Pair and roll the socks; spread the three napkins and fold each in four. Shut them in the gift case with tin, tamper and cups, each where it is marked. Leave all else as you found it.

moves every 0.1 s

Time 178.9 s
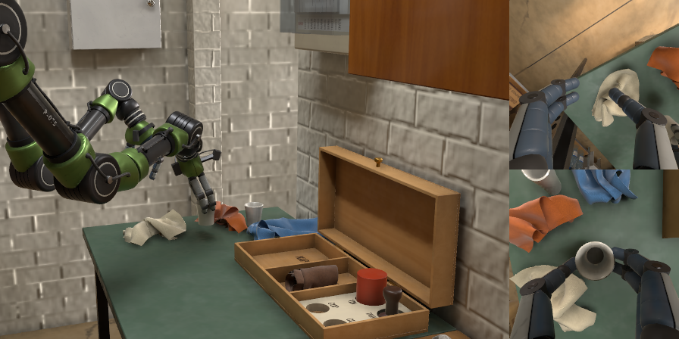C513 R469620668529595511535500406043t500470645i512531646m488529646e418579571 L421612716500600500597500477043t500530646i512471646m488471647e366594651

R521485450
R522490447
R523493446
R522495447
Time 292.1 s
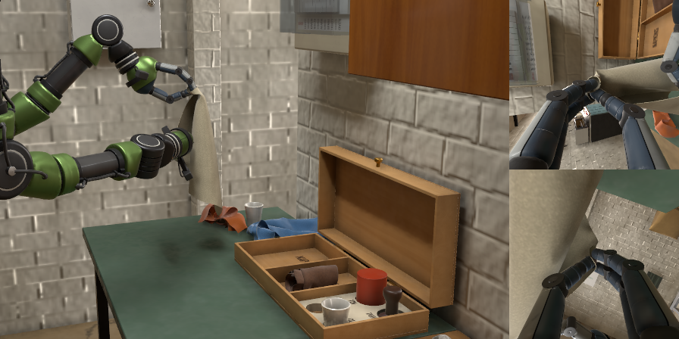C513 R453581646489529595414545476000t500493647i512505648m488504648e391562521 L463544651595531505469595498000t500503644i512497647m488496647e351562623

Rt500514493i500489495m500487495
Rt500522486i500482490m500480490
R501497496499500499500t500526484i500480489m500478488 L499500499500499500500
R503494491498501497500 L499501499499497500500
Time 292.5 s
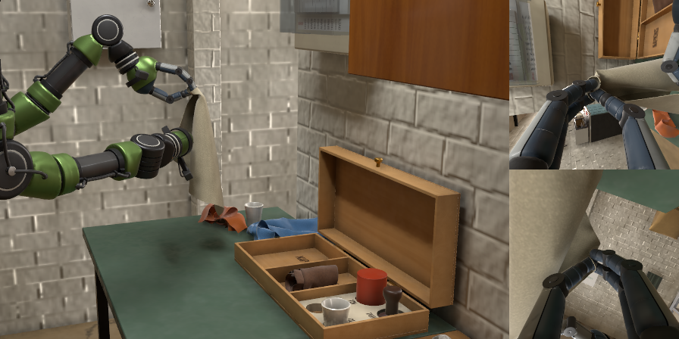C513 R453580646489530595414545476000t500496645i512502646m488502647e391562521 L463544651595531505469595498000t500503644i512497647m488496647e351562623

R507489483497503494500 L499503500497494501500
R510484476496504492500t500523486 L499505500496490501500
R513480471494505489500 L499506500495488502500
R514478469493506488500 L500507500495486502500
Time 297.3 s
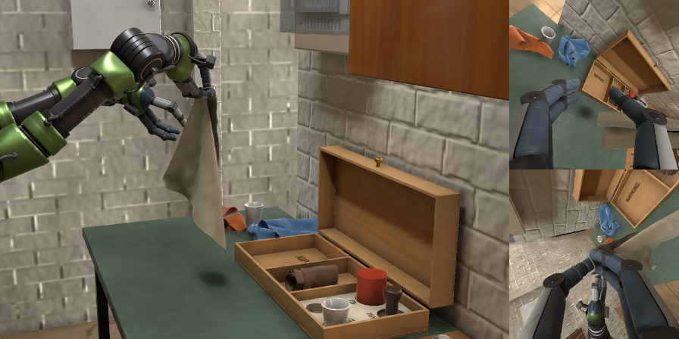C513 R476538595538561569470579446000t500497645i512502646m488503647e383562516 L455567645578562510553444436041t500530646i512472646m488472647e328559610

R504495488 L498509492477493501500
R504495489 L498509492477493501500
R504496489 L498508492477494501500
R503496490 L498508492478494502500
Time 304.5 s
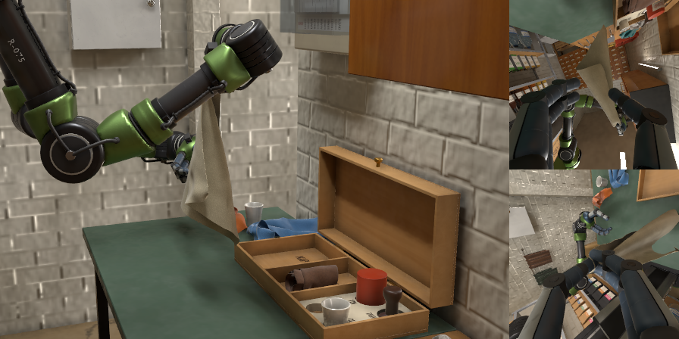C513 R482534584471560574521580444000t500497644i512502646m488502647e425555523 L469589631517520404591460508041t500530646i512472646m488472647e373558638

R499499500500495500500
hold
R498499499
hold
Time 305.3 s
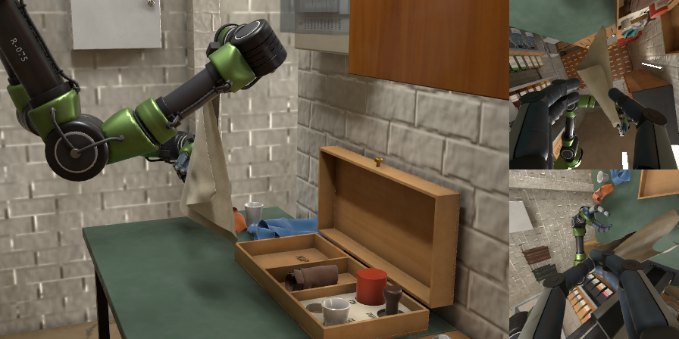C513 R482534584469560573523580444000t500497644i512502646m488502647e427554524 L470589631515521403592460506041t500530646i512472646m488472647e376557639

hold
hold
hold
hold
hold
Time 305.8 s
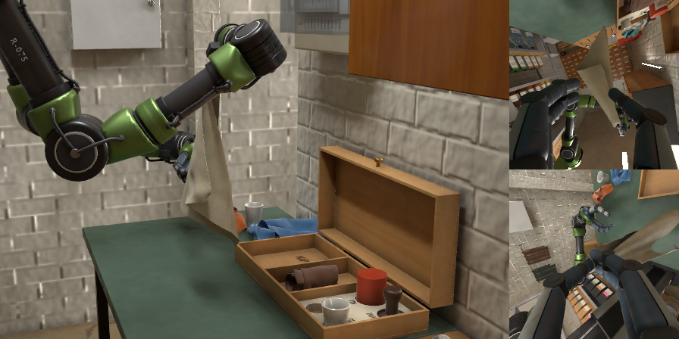C513 R482534584469560573523580444000t500497644i512502646m488502647e427554524 L469589631515521403592460506041t500530646i512472646m488472647e376557639

hold
hold
hold
hold
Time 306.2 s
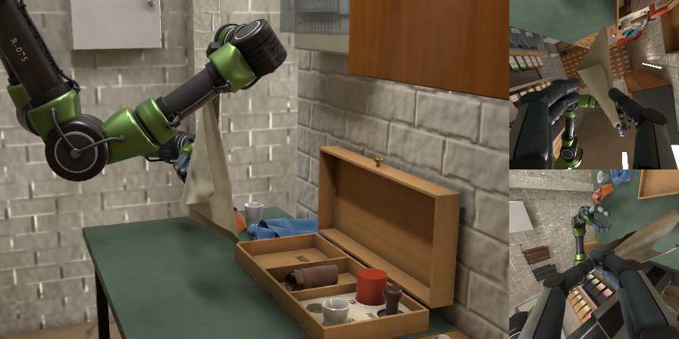C513 R482534584469560573523580444000t500497644i512502646m488502647e427554524 L469589631515521403592460506041t500530646i512472646m488472647e376557639

hold
hold
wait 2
R499499501500501500500 L497498500503498498500
R500500502500503500500 L496497500506496497500
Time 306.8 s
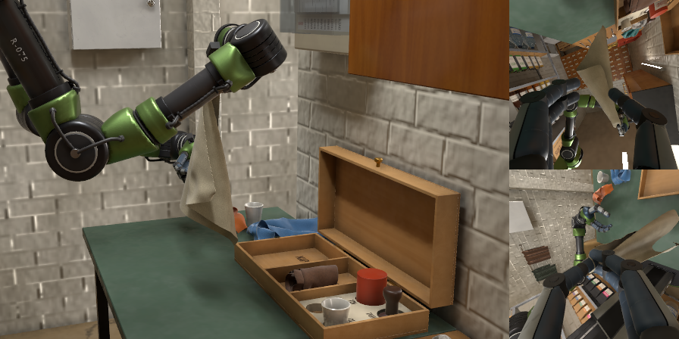C513 R482534584469560573523580444000t500497644i512502646m488502647e427554524 L469589631516521404591460506041t500530646i512472646m488472647e375557639

R500500503500506499500 L493496501511493495500
R500499503500509499500 L491494501515491493500
R500499504500510499500 L489494500517489493500
R501499505500511500500 L489493499518488492500
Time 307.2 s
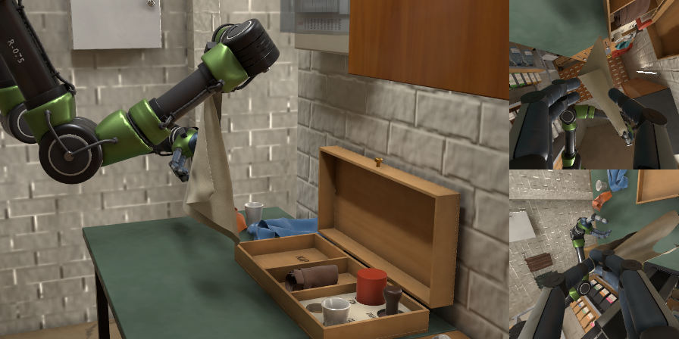C513 R483534585476561576519579442000t500497644i512502646m488502647e424555523 L467588632527534410588453508041t500530646i512472646m488472647e366560633

R501500505500511500500 L490493499518488492500
R502500506500511500500 L490493499518488492500
R501500506500510500500 L490493498518488492500
R501500506500510500500 L490493497518489492500
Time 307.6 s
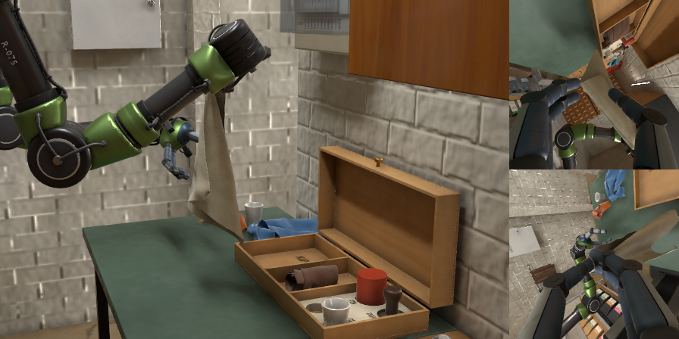C513 R484534587485561578511579440000t500497644i512502646m488502647e420557523 L465586632542549424582443509041t500530646i512472646m488472647e354562625

R501499505500510500500 L490494497518489492500
R501500505500511500500 L490494497518488492500
R501499506500511500500 L490494496518488492500
R501500506500511499500 L490494495519488492500
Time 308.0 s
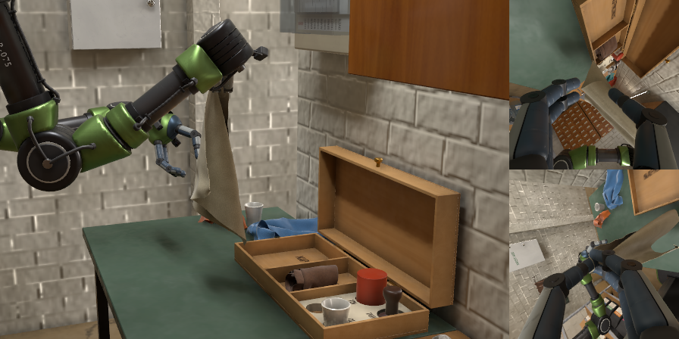C513 R485534589495561579503579439000t500497644i512502646m488502647e415558523 L462585631556559442575434506041t500530646i512472646m488472647e343562618

R501499506500511499500 L490494496519488492500
R501499506500511499500 L490494495518489491500
R501500506500511500500 L490494495518489491500
R501500506500510500500 L490495495518488492500
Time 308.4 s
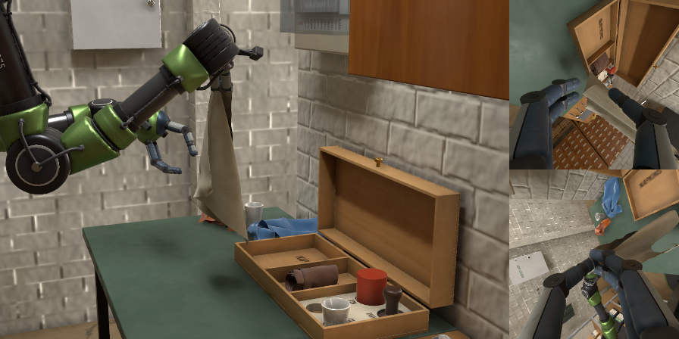C513 R486534591505561579496579439000t500497644i512502646m488502647e410560523 L459583630569563464568427500041t500530646i512472646m488472647e331560613

R501500506500510500500 L490495495518488492500
R501499506500511500500 L490495495518489492500
R500499506500511500500 L490494495519494495500
R500500506500510500500 L491495495520499498500
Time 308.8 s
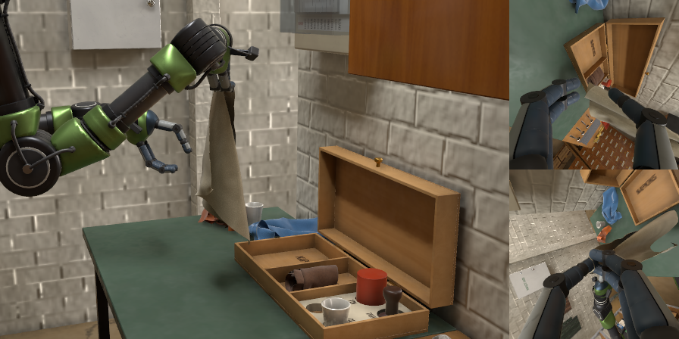C513 R487534593514561578488579440000t500497644i512502646m488502647e406561523 L456581629577563487562422492041t500530646i512472646m488472647e320557614

R501500507500510499500 L492494493521503501500
R501500507500510500500 L493494491522506502500
R501500506500510500500 L493494489522507503500
R501499506500509500500 L493494487522507503500
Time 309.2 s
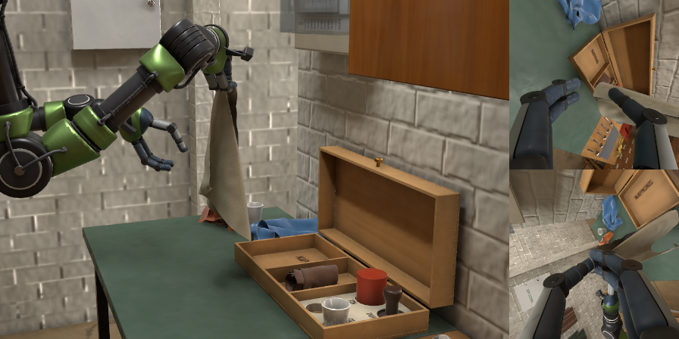C513 R488534596523562575482579441000t500497644i512502646m488501647e402561523 L454580627576565500562428469041t500530646i512472646m488472647e316555616

R501499506500509500500 L494494485521507504500
R500500507500509499500 L495494483521507504500
R501500507500510500500 L496495481521507504500
R501500507500510500500 L496494480522508503500
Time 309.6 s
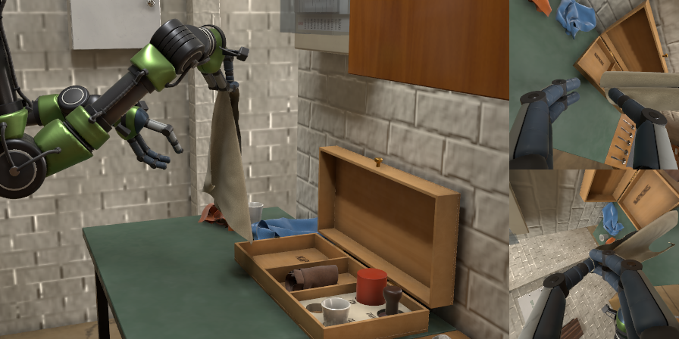C513 R489535598531562572475579443000t500497644i512502646m488501647e399562523 L453578622573568510562441448041t500530646i512472646m488472647e315555621

R501499507500510500500 L496494479522508503500
R500499507500510499500 L496494478522507503500
R500500507500510499500 L496494476521507503500
R500500506500509500500 L497494475521507503500
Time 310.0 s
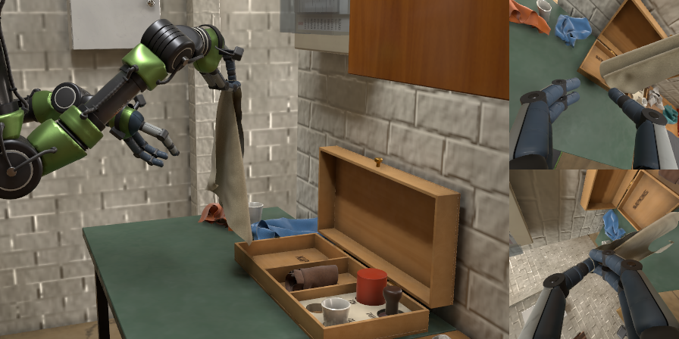C513 R489535601540562568469579446000t500497644i512502646m488501647e397562523 L452576615572566521558460429041t500530646i512472646m488472647e316556628

R501500506500509500500 L497494475522507504500
R501500507501509500500 L497494474522507504500
R501500507501510500500 L497494473522507504500
R500499507500509500500 L497494474521507503500
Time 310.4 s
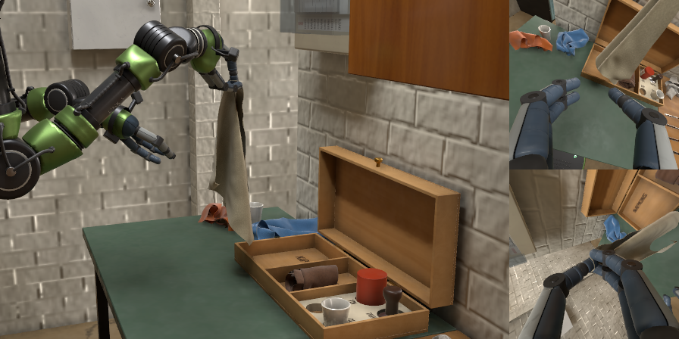C513 R490535603546562564463579450000t500497644i512502646m488501647e396562523 L451574606571562532553482417041t500530646i512472646m488472647e322557633

R500499506500508499500 L498495477518506503500
R499499505500506499500 L498496482514505502500
R499499502 L498497488
R499499501
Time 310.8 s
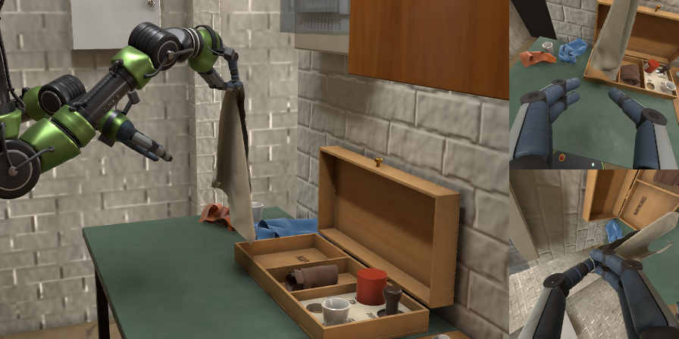C513 R491535605552562560460579453000t500498644i512502646m488501647e395562523 L451573600572558539548499412041t500530646i512472646m488472647e328559635

R499499500500501500500
hold
L499500500
hold
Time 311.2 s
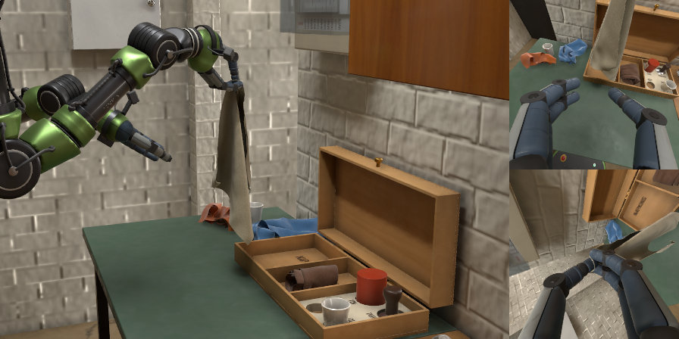C513 R491535605552562559460579453000t500498644i512502646m488501647e395562523 L450573599572558539548499412041t500530646i512472646m488472647e328559635

hold
hold
hold
hold
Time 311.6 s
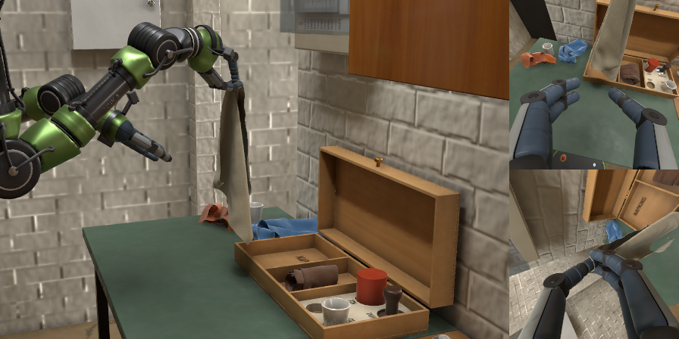C513 R491535605552562559460579453000t500498644i512502646m488501647e395562523 L450573599572558539548499412041t500530646i512472646m488472647e328559635

L499500499501500500500
hold
hold
L499499500
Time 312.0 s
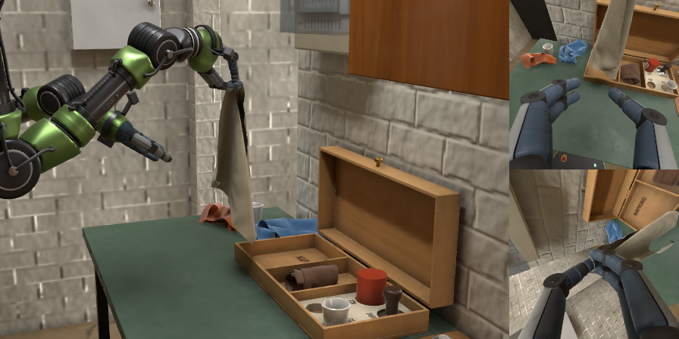C513 R491535605552562559460579453000t500498644i512502646m488501647e395562523 L450573599572557539548500412041t500530646i512472646m488472647e329559635

hold
hold
L501500497499496501500t500508500i500491500m500492500
L503500495498493501500t500511500i500488500m500488500
L509501492498488502500t500510500
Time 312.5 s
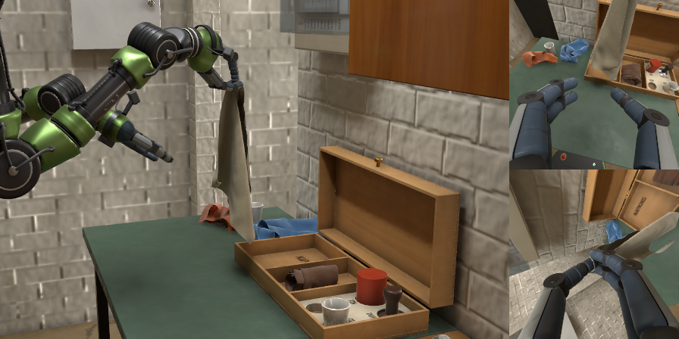C513 R491535605552562559460579453000t500498644i512502646m488501647e395562523 L451573599570558541551500414052t500535646i512466647m488466647e331559634

L514503491497484503500
L519505492497481504500
L522507494496480504500
L524508497497481504500
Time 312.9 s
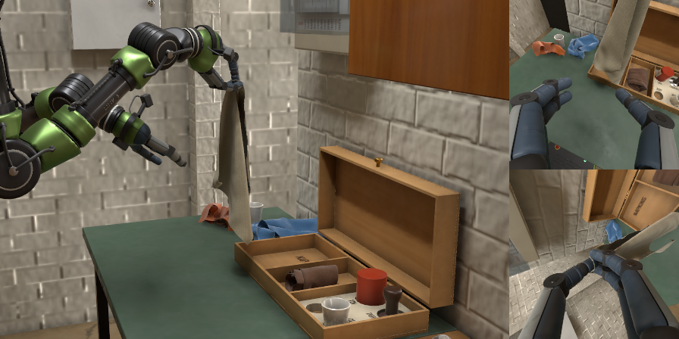C513 R491535605552562559460579453000t500498644i512502646m488501647e395562523 L457575597558563552567499426063t500540646i512460646m488460647e343562627

L524508499497483503500
L524509501497485503500
L523510503498488502500
L523511504498492501500
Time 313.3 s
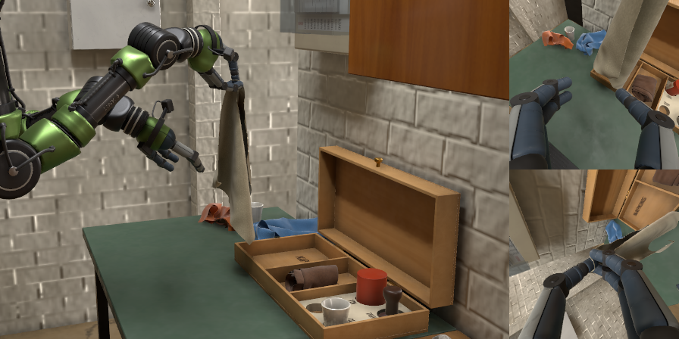C513 R491535605552562559460579454000t500498644i512502646m488501647e395562523 L465579597545566560580500440063t500541646i512460646m488460647e355562620

L522513505
L521513506
L520513507500500500500
L516511511
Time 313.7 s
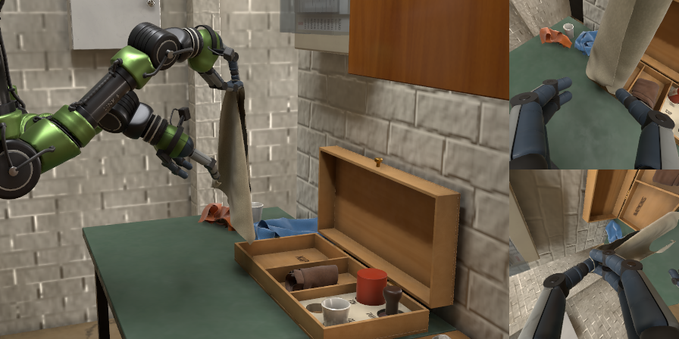C513 R491535605552562559460579454000t500498644i512502646m488501647e395562523 L473583599543567561582500443063t500541646i512460646m488460647e360561617

L511507516
L503504521
L496502523
L492500521
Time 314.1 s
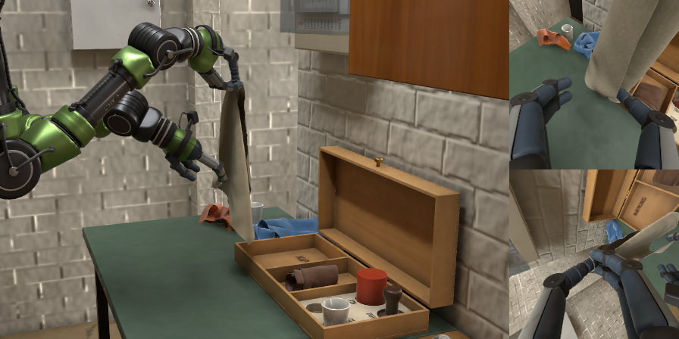C513 R491535605552562559460579454000t500498644i512502646m488501647e395562523 L475585605543567561582500442063t500541646i512460646m488460647e360562618

L492499516
L494500510
hold
hold
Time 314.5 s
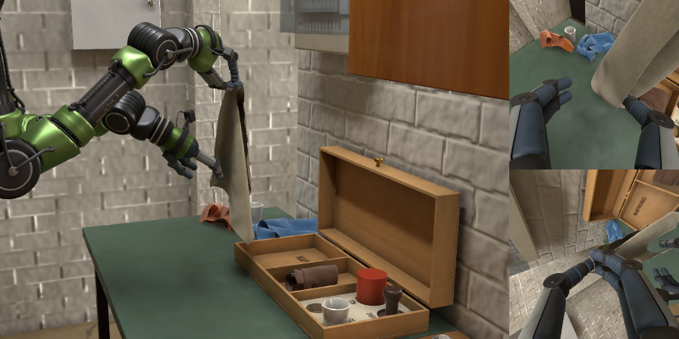C513 R491535605552562559460579453000t500498644i512502646m488501647e395562523 L473585609543567560582500442063t500541646i512460646m488460647e357562620

L499499500
hold
hold
hold
hold
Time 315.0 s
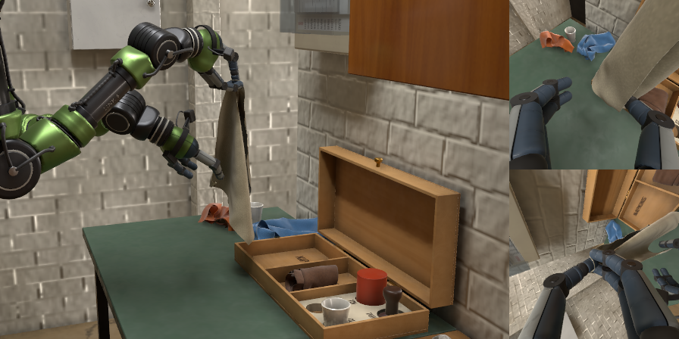C513 R491535605552562559460579454000t500498644i512502646m488501647e395562523 L473585609543567560582500442063t500541646i512460646m488460647e357562620

hold
hold
L500500499t500498500i500502500m500502500
L500500498t500495500i500505500m500505500
L501500497
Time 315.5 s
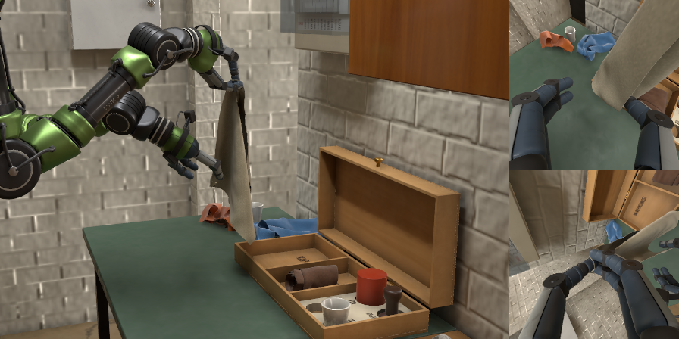C513 R491535605552562559460579454000t500498644i512502646m488501647e395562523 L474586609543567560582500442058t500538646i512463646m488462647e357562620

Lt500495500i500505500m500505500
L501499497t500495500i500505500m500505500
L501499497t500495500i500505500m500505500
L501499497t500495500i500505500m500505500
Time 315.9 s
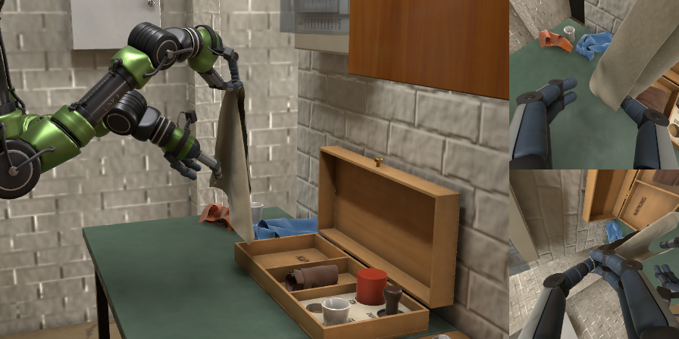C513 R491535605552562559460579454000t500498644i512502646m488501647e395562523 L474585608543567561582500442047t500532646i512468646m488468647e358562619

L501500497t500495500i500505500m500505500
L501500497t500494500i500505500m500506500
L501500498t500494500i500505500m500506500
L501500498t500494500i500505500m500506500
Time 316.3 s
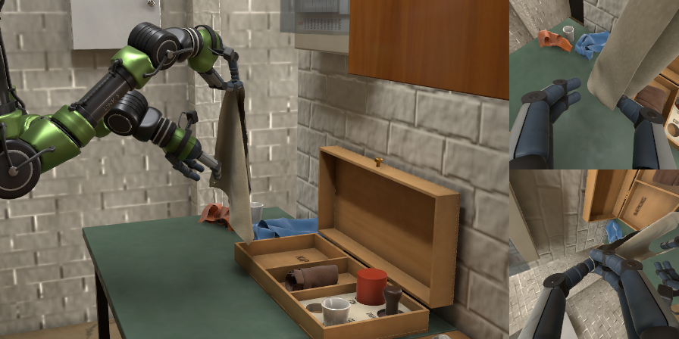C513 R491535605552562559460579454000t500498644i512502646m488501647e395562523 L475586607543567560582500442034t500526646i512474646m488474647e359562619

L501500498t500494500i500505500m500506500
L501500497t500494500i500505500m500506500
L501499497t500494500i500505500m500506500
L501499497t500494500i500505500m500506500
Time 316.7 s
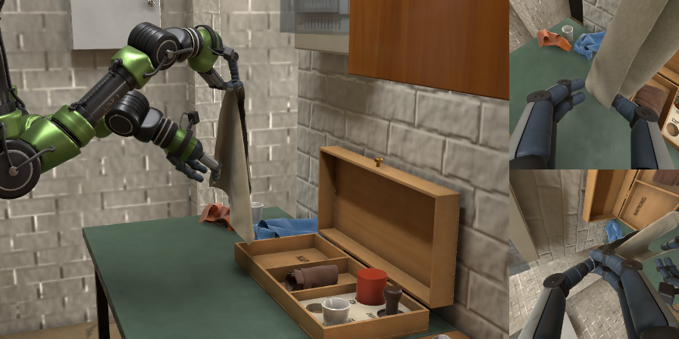C513 R491535605552562559460579454000t500498644i512502646m488501647e395562523 L476586606543567560582500442021t500519646i512479646m488481647e359562618

L501499497t500494500i500505500m500506500
L502500498t500494500i500505500m500506500
L502500498t500494500i500505500m500506500
L502499498t500494500i500505500m500506500
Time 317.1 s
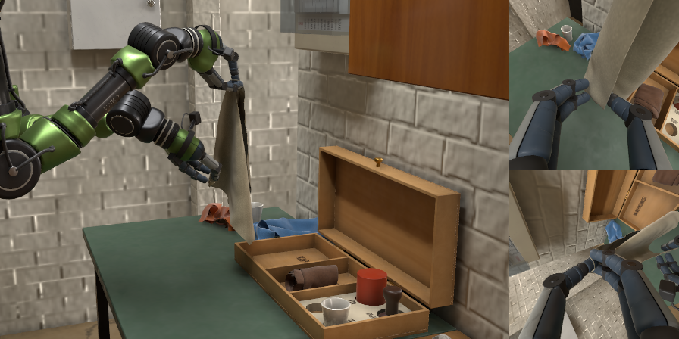C513 R491535605552562559460579454000t500498644i512502646m488501647e395562523 L477586606543567561582500442008t500511646i512485647m488488647e360561618

L502499497t500494500i500505500m500506500
L502499497t500495500i500505500m500506500
L502499498t500494500i500505500m500506500
L501499498t500494500i500505500m500506500
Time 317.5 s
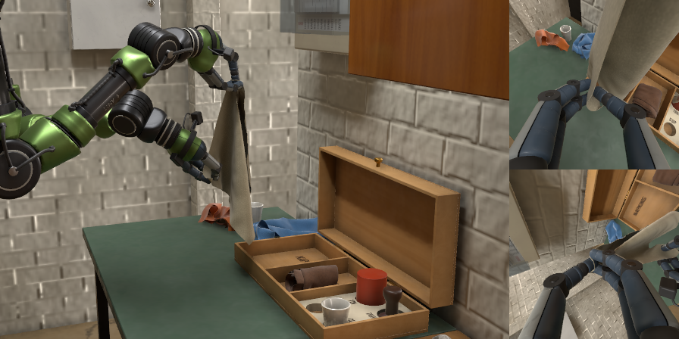C513 R491535605552562559460579454000t500498644i512502646m488501647e395562523 L478586605543567561582500442000t500506646i512490647m488493648e362561617

L501499499i500505500m500507499
L500500499t500497499i500506500
Li500507499m500505498
Li500508499
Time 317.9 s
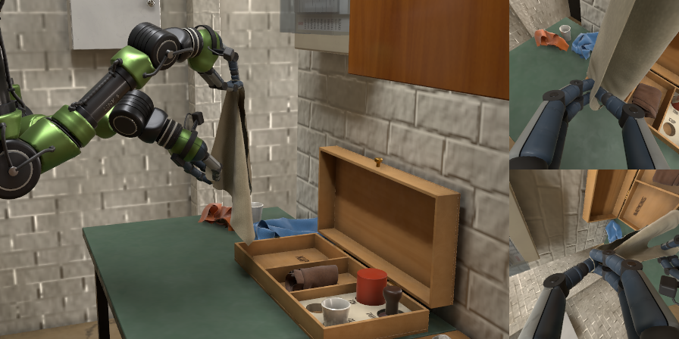C513 R491535605552562559460579454000t500498644i512502646m488501647e395562523 L478586605543567560582500442000t500507647i512493648m488494649e362561617

Lt500491496i500506497m500508496
Lt500482491i500512494m500515493
Lt500474485i500518490m500521489
Lt500472483i500520489m500523488
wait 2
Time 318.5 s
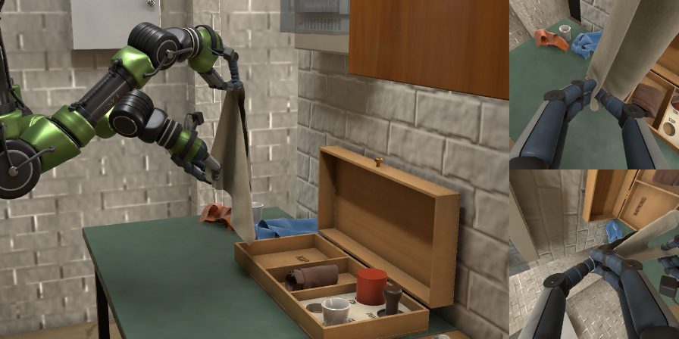C513 R491535605552562559460579454000t500498644i512502646m488501647e395562523 L478586604543567560582500442000t500505646i512495647m488495648e362561617

hold
hold
hold
R499500499 L497499503500504500500
R498502497 L495498506501508500500
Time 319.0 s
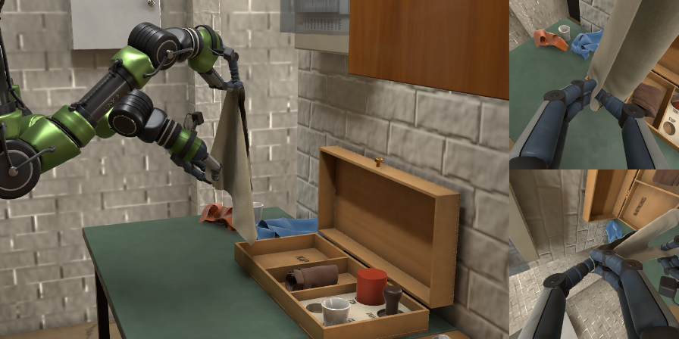C513 R491535605552562559460579454000t500498644i512502646m488501647e395562523 L478586605544567560580500440000t500505646i512495647m488495648e362561617

R498504496 L492497510501514500500
R497505495500501500500 L490496514501519499500
R497506495 L489496516501522499500
R497506494 L489495517502523499500
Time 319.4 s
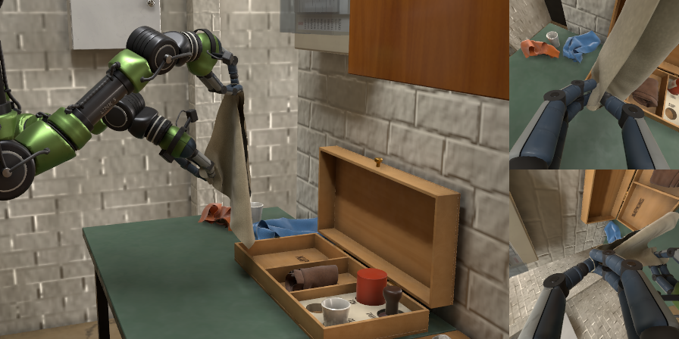C513 R490537603552562559459579454000t500498644i512502646m488501647e393562522 L475585609556566550566501425000t500504646i512495647m488495648e353562621

R498507494 L489494516502523499500
R498507493500501500500 L490494516502523499500
R498507493 L491494515502523499500
R498507493 L492493515502523499500
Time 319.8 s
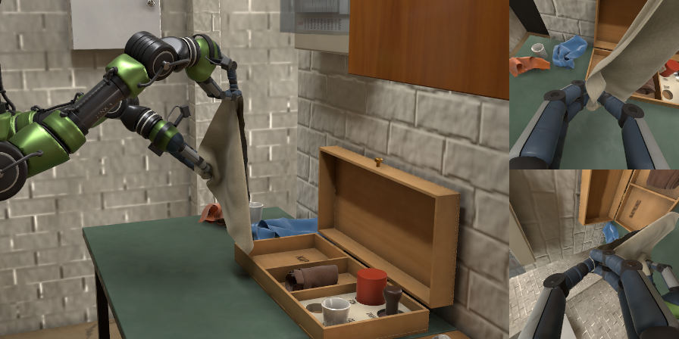C513 R490539601553562559459579454000t500498644i512502646m488501647e391562520 L472583614568565534543502410000t500504646i512495647m488495648e344562624

R498508493500501500500 L493493514506521500500
R498508493 L494492514511518501500
R498508493 L494492513515516502500
R499507493500501500500 L495492514517516503500
